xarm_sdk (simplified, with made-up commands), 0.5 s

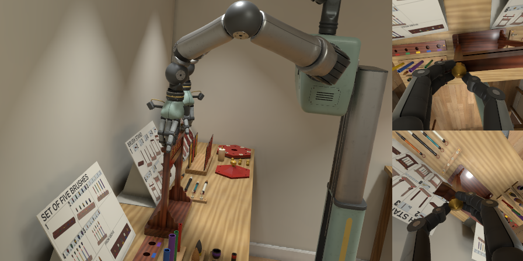R 562 25 353, -1 0 -100, -71 71 1, 17, tips 0 -21 144, 23 5 145, 0 14 146, -23 79 145. L 546 264 353, 1 0 -100, -18 -98 0, 11, tips 0 16 144, 23 -12 146, 0 -12 146, -23 -78 145. Base. Camera 283 1555 743, 13 -96 -25, -98 -16 9
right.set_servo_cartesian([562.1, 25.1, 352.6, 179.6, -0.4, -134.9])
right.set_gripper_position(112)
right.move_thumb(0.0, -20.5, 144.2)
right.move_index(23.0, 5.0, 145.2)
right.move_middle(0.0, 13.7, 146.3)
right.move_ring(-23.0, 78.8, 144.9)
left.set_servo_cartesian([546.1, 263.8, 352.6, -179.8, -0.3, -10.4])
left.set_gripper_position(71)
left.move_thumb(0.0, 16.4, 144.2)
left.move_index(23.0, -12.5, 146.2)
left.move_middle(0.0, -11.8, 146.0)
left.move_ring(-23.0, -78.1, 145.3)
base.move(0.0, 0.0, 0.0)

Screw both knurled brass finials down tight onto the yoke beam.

right.set_servo_cartesian([563.5, 22.6, 353.6, 179.7, -0.3, -155.8])
right.set_gripper_position(12)
right.move_thumb(0.0, 4.7, 132.1)
right.move_index(23.0, -9.0, 139.0)
right.move_middle(0.0, -10.2, 135.3)
right.move_ring(-23.0, 77.7, 145.0)
left.set_servo_cartesian([545.3, 265.8, 353.6, -179.8, -0.2, -21.4])
left.set_gripper_position(4)
left.move_thumb(0.0, -9.1, 130.6)
left.move_index(23.0, 12.5, 132.2)
left.move_middle(0.0, 0.5, 140.8)
left.move_ring(-23.0, -78.4, 145.1)
